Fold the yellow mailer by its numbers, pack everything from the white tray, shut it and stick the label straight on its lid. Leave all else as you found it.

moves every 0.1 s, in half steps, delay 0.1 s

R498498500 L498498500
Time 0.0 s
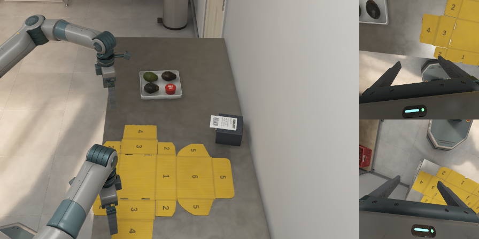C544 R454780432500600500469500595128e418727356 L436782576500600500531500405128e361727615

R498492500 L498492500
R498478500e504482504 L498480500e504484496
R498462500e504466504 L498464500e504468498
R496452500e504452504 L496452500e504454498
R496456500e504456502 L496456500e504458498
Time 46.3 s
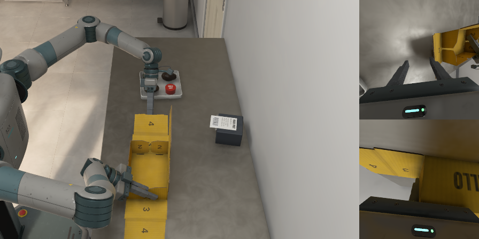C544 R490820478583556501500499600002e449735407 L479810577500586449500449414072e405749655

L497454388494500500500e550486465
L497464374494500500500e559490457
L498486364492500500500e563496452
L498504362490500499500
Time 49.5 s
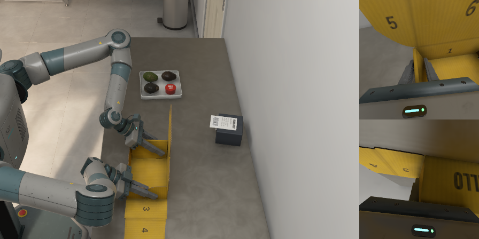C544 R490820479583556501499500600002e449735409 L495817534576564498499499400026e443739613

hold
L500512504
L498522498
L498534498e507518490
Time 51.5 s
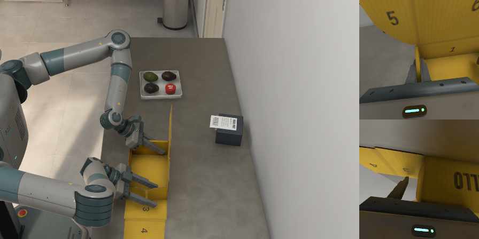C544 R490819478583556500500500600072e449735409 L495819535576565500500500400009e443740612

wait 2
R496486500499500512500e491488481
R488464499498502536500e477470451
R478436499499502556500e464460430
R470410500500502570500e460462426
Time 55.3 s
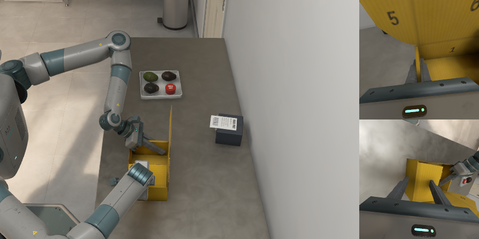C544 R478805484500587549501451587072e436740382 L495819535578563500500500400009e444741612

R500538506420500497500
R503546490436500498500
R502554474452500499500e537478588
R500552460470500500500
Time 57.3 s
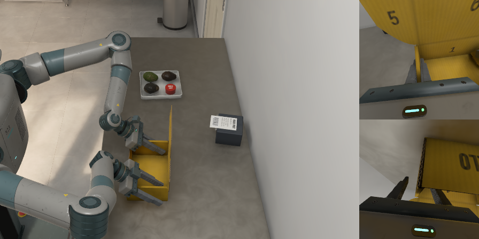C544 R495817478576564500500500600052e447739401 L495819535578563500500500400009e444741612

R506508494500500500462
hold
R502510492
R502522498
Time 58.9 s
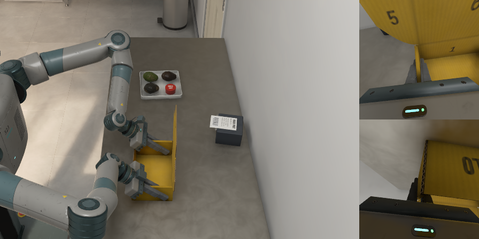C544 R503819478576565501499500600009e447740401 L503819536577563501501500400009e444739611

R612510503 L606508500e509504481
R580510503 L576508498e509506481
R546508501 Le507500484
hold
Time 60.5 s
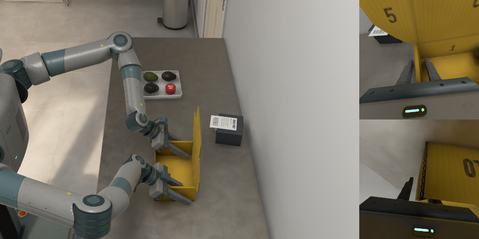C544 R521820478575566501499500600040e448740404 L520820535575566501501500400040e446739608

R468400500499502554500e486434495 L468400500499500554500e486438507
R460392500500504562500e490462495 L460390504498500560500e487468515
R451402485507524554500e494474500 L440390531497502550500e473486547
R440420466511552545500 L422398570498504534500
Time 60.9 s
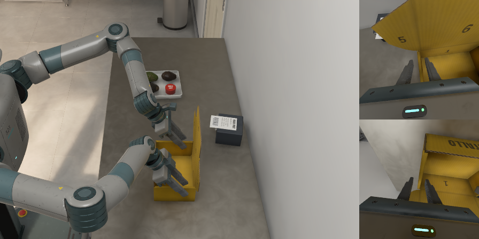C544 R515803477551586498503500600040e445728402 L514802537552586501502501400040e442728611

R439440452514584535500 L421418618499508524500
R443452449514608533500 L433440652501510522500
R451462449516622533500 L454464674503512524500e415496613
R459470450520628531500 L471482683502514526500e418506601
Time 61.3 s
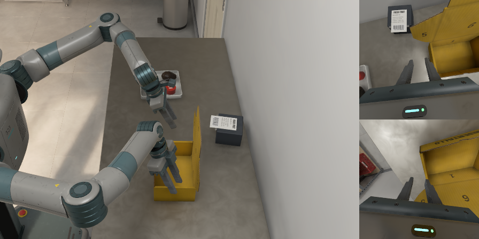C544 R507795470532594487545497589040e445724404 L504792554541591499497500400040e434726625

R463474448522628529500 L481492687502514528500e425510586
R467476446526628528500 L483494687502514528500
R471474448529628526500 L483492685504514526500
R477476449531628522500e484512457 L483490685504514526500
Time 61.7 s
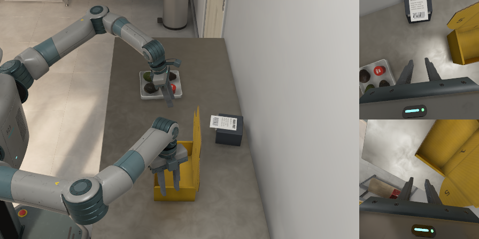C544 R502791462506599487592500538040e445723405 L502790584527596497490500401040e420727641

R483478449533628520500e475510442 L483490687504514526500
R489480451533628516500 L483490687504514526500
R493478451535628512500 L483490687506514526500e489504509
R497478450535628510500e448530403 L483490683507514524500e500492498
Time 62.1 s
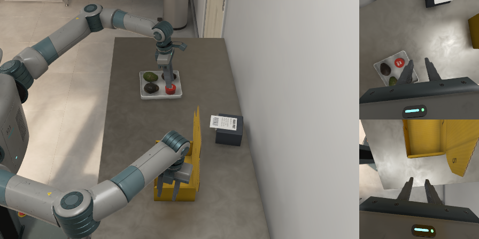C544 R499787454492599509592511461040e439725392 L499789618511599497481500402040e412730649

R501478450538628506500e436530394 L486490673507512520500e509486490
R503478446538628502500 L487490652505508514500
R503476442536618500500 L492492606
R504474440532604498500 L495494558504502504500
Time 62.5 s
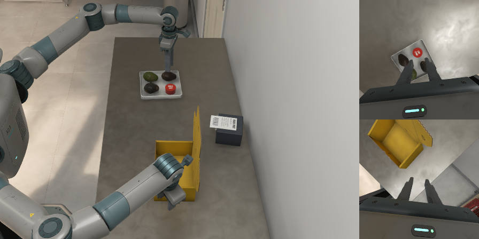C544 R500784446505595531546525415040e428729375 L498788643501600498476499403040e412729648

R503480454522572497500
R502488472
hold
R498498498502504500500
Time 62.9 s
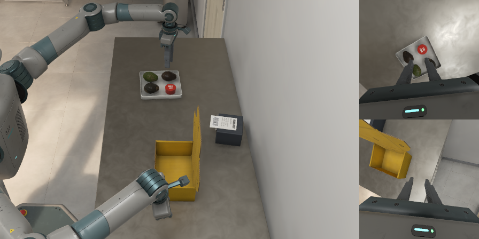C544 R500781440517591537518534408040e420730366 L497787646500600500475500403040e412729648

hold
hold
hold
hold
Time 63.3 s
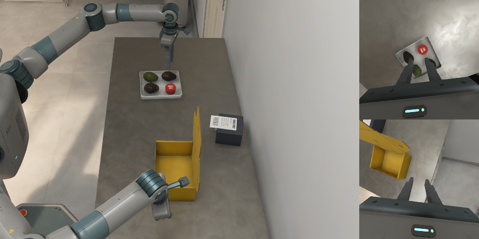C544 R500781440517591537518534408040e419730366 L498788646500600500475500403040e413729648

R496500498 L498496498
hold
hold
R498498498
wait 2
L465526486500470500523
L434552472500440500500
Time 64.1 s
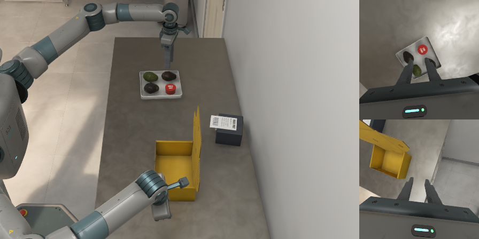C544 R500781440517591537518534408040e419731366 L498787646500600500475500403040e413729648

L406574462500418500500
L400578460500412500500e423530554
L408572463498426500500
L424562467498444500500
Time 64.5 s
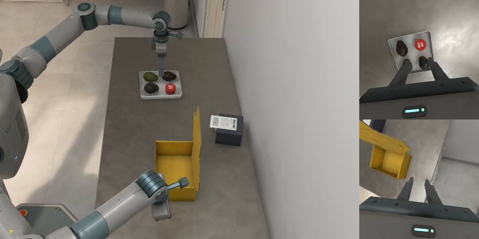C544 R500781440517591537518534408040e419731366 L486797641500600501511501401063e402733656

L447540477498468500500
hold
hold
hold
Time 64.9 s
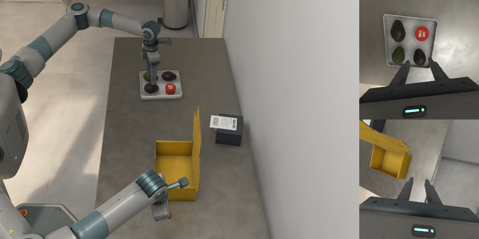C544 R500781440517591537518534408040e419731366 L477805637500600500535500406063e394736661

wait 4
L498498500
hold
hold
L498530500
L498558500
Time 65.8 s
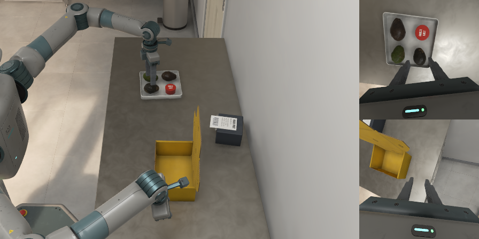C544 R500781440517591537518534408040e419731366 L476805637500600500535500406063e394736661

L498574500
L498568500
L498554498
L498542498500502500500
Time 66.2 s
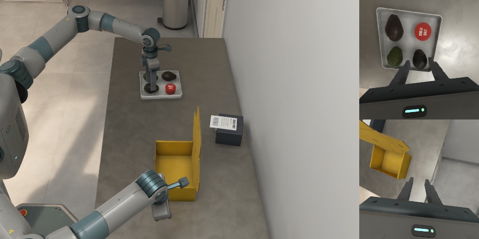C544 R500781440517591537518534408040e419731366 L477816637500600500535500406063e395741661

L498524498
hold
hold
hold
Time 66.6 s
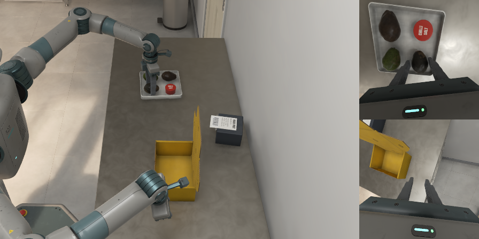C544 R500781440517591537518534408040e419731366 L476821637500600500535500406063e395742661

L498498500
hold
L498498500500500500497
hold
L498498498500500500497
hold
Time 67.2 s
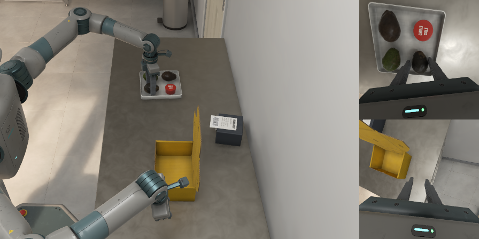C544 R500781440517591537518534408040e419731366 L476821637500600500535500406057e395742661

L498498498500500500497
hold
L498498500500500500497
hold
hold
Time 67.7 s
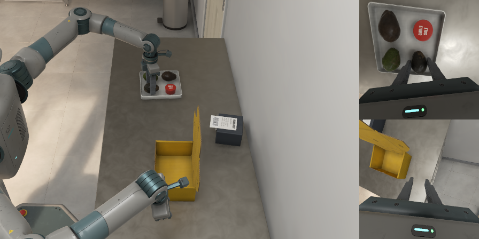C544 R500781440517591537518534408040e419731366 L476821637500600500534500406053e395742661

hold
L498442496500500498497e504476496
L503390486e502458494
L515364451500504496500
L525378409502508496500
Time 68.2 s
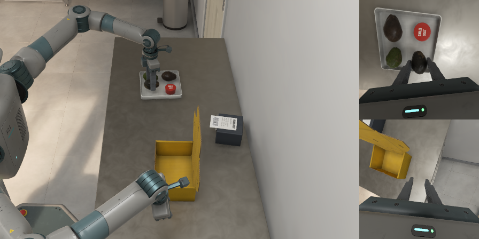C544 R500781440517591537518534408040e419731366 L477812636500600500534500406052e395739661

L538416372502514496500
L547450346502516496500e585464443
L550474333502518494500e594468433
L552484329500518492500e597470426
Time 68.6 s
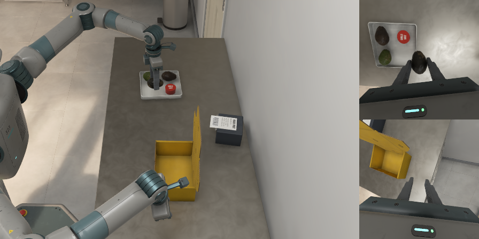C544 R500781440517591537518534408040e419731366 L484798613503600501527500404052e407731653

L550488327500518492500e597472418
L550488327500518492500
L552488327500518492500
L552488327500516492500
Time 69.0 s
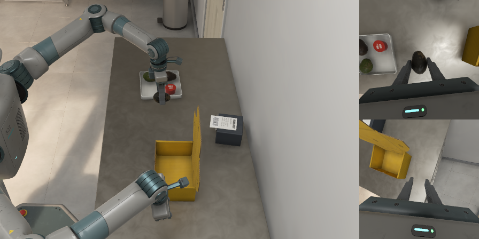C544 R500781440517591537518534408040e419731366 L492797589507600502518500402052e418727643

L554488327500516492500e595486383
L552488327500518492500e589484375
L552486327500518492500e584486369
L550488327498518492500e578492362
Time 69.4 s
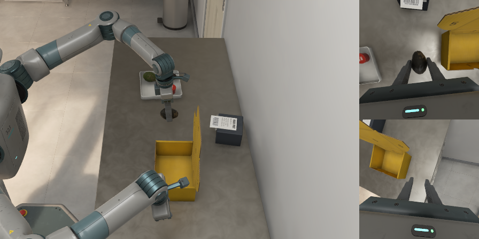C544 R500781439517591537518534408040e419730366 L502795558511599502508501400052e436724620

L552490327e573498354
L550498331e567506348
L543532350e561526355
L535572378500502498500e549548379
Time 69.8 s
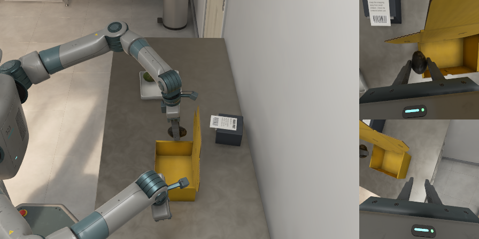C544 R500781439517591537518534408040e419730366 L509795534513599500502500400052e445723603

L523610421e537568418
L512628461e525580457
L503618490e515570483
L498592502
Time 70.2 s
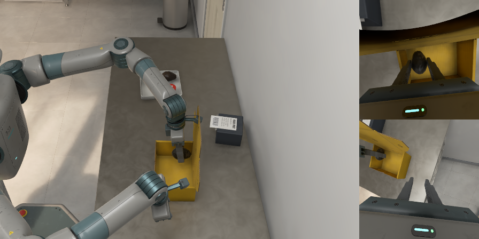C544 R500782439517591537518534408040e419730366 L513814520513599501502501400052e452734587

L496554502
L496526502
hold
hold
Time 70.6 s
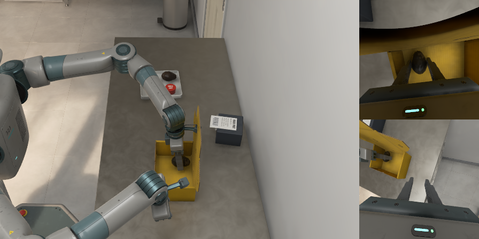C544 R500781439517591537518534408040e419730366 L513821520514599501502500400052e452738587

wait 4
L498498504
L498498506
hold
hold
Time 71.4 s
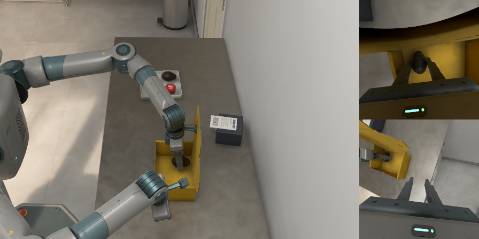C544 R500781439517591537518534408040e419731366 L513821521514599500502500400052e452738587

hold
hold
L498498502500500500509
L498486502
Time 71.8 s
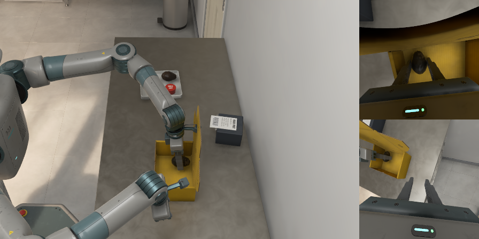C544 R500781439517591537518534408040e419731366 L513821521514599500502500400055e452738587

L498438502
L498382504
L495344524e483420515
L491340552e474416535
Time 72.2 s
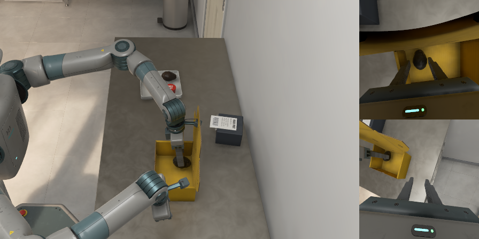C544 R500782439517591537518534408040e419731366 L513811521514599501502500400061e451735588

L486384599500508502500e466442574
L482436641500516504500e460476606
L478482671500526506500e452502627
L477506685502530508500
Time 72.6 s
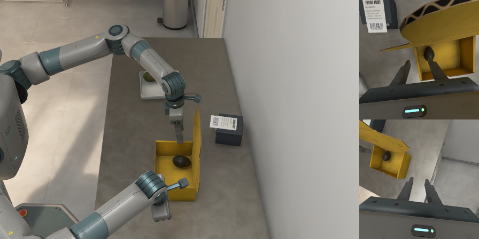C544 R500781439517591537518534408040e419731366 L511793537513599500497500400061e446724598

L475514687502530508500
L473518687502530508500
L473518687502530506500e438528609
L473520689504532506500e438526597
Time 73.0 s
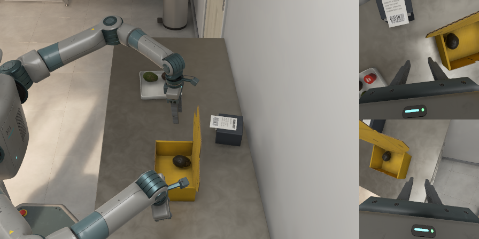C544 R500781439517591537518534408040e419731366 L508796570508600498478500402061e434728624

L475520689504532506500e441526585
L475520689504532508500e442526575
L475522687504532508500e446528565
L475522687504532506500e449522557
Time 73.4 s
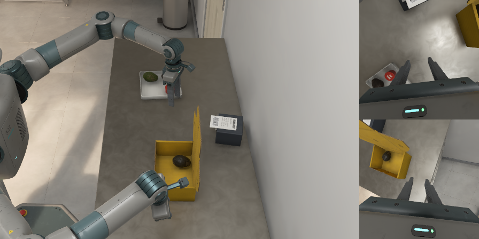C544 R500781440517591537518534408040e419731366 L504799600504600498461500408061e424732638

L475526685504532506500
L475530681504530506500
L479534661504522504500
L482534633504514502500
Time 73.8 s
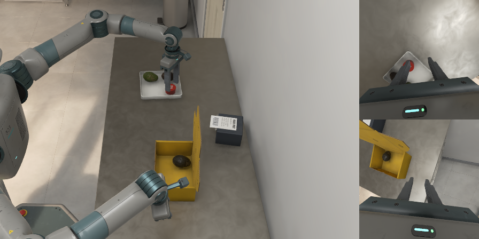C544 R500781440517591537518534408040e419731366 L501804629500600499446499416061e417736646

L487524587
hold
hold
hold
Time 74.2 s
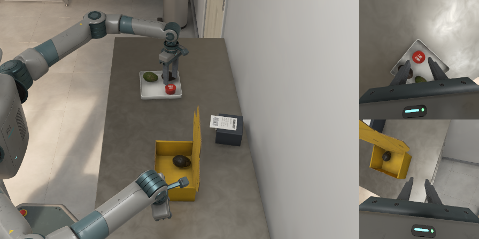C544 R500781440517591537518534408040e419731366 L500807640500600500444500417061e414738648

hold
hold
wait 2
L500496496
hold
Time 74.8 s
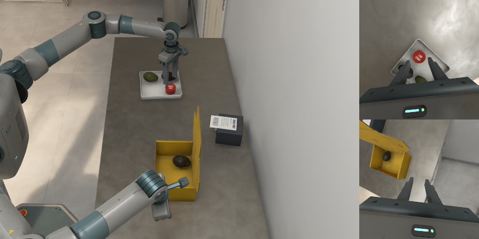C544 R500781440517591537518534408040e419731366 L500807640500600500444500417061e414738648

hold
hold
hold
L498528498500500500507e512506493
L500556496
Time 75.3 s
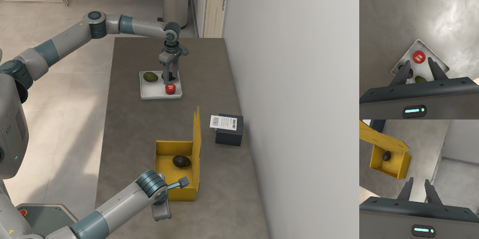C544 R500781440517591537518534408040e419731366 L500808640500600500444500417066e415738648

L500572496
L500568498
L498556500
L498542500
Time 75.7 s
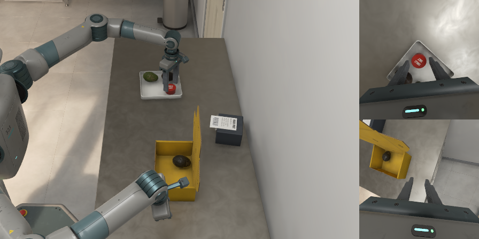C544 R500781440517591537518534408040e419731366 L500818639500600500444500417068e415742648

L496526500
hold
hold
L498500498
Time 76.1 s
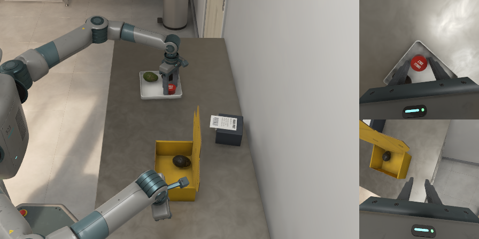C544 R500781440517591537518534408040e419731366 L500823639500600500444500417068e416744648

hold
hold
L498498500500500500497
hold
L498498500500500500497
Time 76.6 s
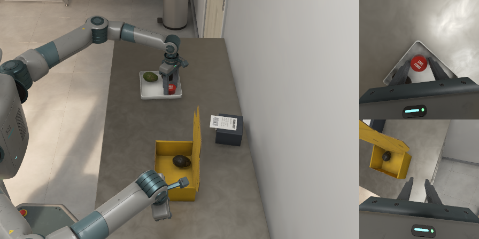C544 R500781440517591537518534408040e419731366 L500823639500600500444500417065e416744648

hold
L498496498500500500497
hold
L498496498500500500497
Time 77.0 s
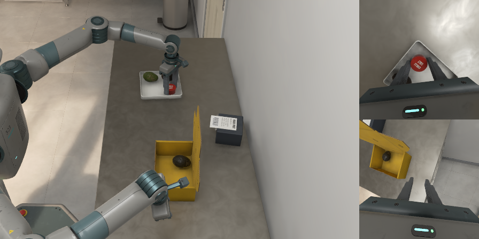C544 R500781440517591537518534408040e419731366 L500823639500600500444500417059e416744648

L498498500
L498498500500500500497
hold
L498498500500500500497
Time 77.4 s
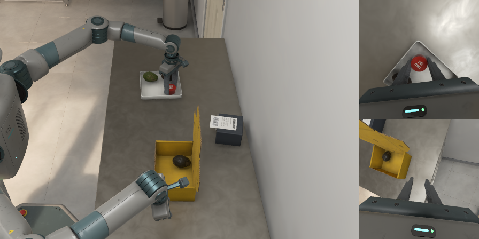C544 R500781440517591537518534408040e419731366 L500823639500600500444500417053e416744648

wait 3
L498444496
L499392488e504454492
L505362452500494498500e511440485
L511370412500486500500e524440469
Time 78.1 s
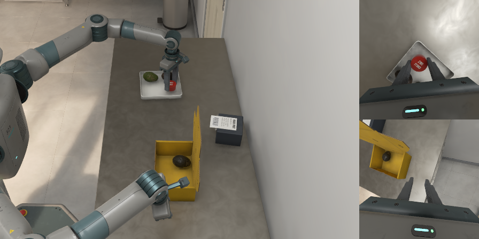C544 R501781440517591537518534408040e419731366 L501814639500600500444500417053e416742648

L518408371500478500500e545456455
L525442347500474500500e555466443
L528466333500472500500e566474432
L526474327500472500500e569476424
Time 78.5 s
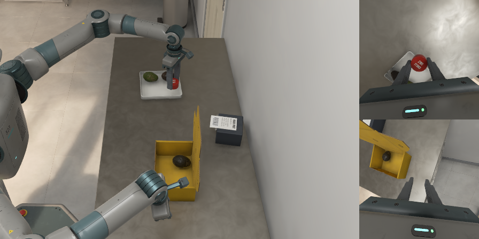C544 R500781440517591537518534408040e419731366 L504799619500600500454500411053e420734643

L524476325500472500500e571478416
L522476325498472500500e569482412
L510480324498472500500e565484412
L496484323498472500500e557486415
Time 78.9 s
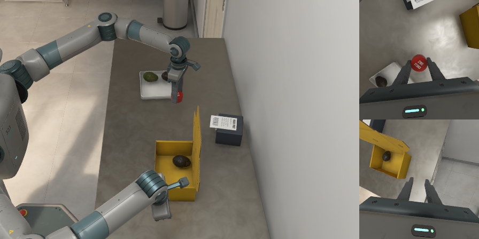C544 R500781439517591537518534408040e419730366 L508796588500600500470500404053e432729627

L476490324500472500500e549480419
L462492327500472500500
L456492329498470500500
L460490327498470500500
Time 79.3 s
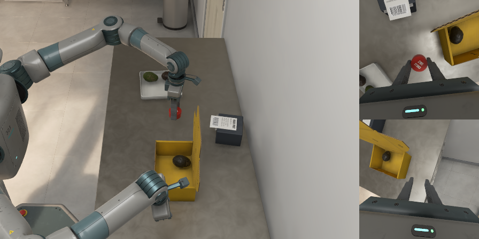C544 R500781439517591537518534408040e419730366 L505795563500600501484501401053e438726618

L468488326498472500500e546486395
L476488324498478500500e545484382
L480494325498484500500e544486370
L482508333
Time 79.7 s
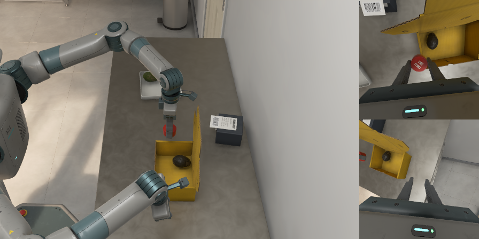C544 R500781439517591537518534408040e419730366 L500793535500600500498500400053e444723603

L486552363
L490598401
L493630446e527576451
L495638476e520576473
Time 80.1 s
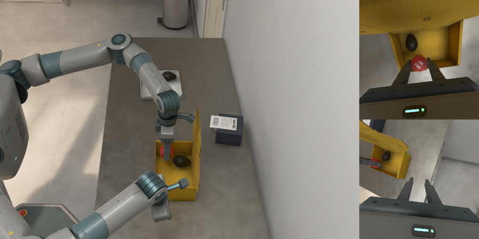C544 R500782439517591537518534408040e419731366 L498802514500600501501501400053e450726585

L496616494
L496588500
L496552502
hold
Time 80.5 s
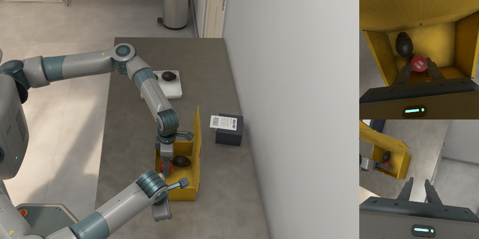C544 R500781439517591537518534408040e419730366 L498822512500600500501500400053e453737582

hold
L498500502
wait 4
L498498504
hold
hold
